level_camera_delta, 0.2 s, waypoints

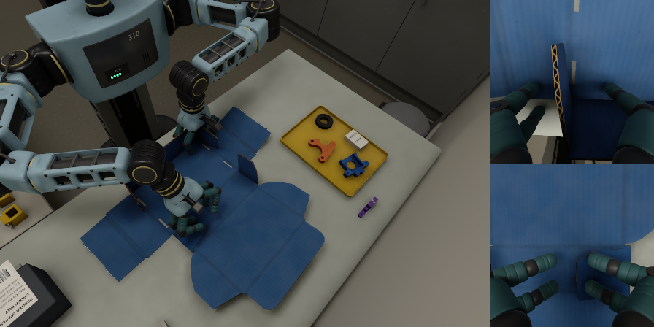R -52 705 261, 49 85 -19, -62 19 -76, 32, tips 19 -24 109, 19 24 109, -19 23 109, -19 -24 109. L -95 724 512, 1 100 -1, -63 0 -77, 83, tips 18 49 130, 19 -51 130, -19 -46 132, -19 46 132. Base. Camera 739, 5 86 51, 100 -6 0

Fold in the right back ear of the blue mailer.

R471481483503498517499t500500501i500500501m500500501r500500501 L500509500501499502485t501499500i500503501m500500500r500500500 B500500500
